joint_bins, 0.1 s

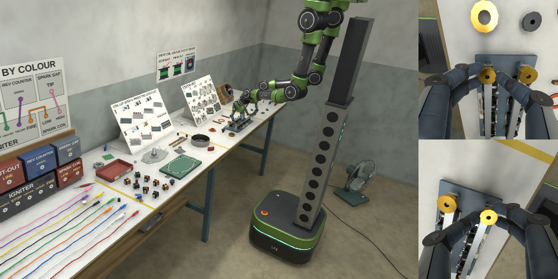R joints -13 -2 78 13 -38 160, 480 -111 64, -2 -1 -100, -90 -44 2, 17, tips 0 -19 145, 12 14 146, -12 16 145. L joints -17 -3 80 -14 -39 -159, 473 121 65, -2 0 -100, 100 -6 -2, 17, tips 0 18 145, 12 -16 146, -12 -16 146. Torso joints 844. Base. Camera -369 1946 914, 45 -78 -45, -84 -53 9

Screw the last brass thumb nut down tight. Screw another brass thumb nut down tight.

129 128 127 129 129 129 4 128 128 128 128 128 128 128 128 128 128 128 128 130 128 126 5 128 128 128 128 128 128 128 128 128 128 128 128 128
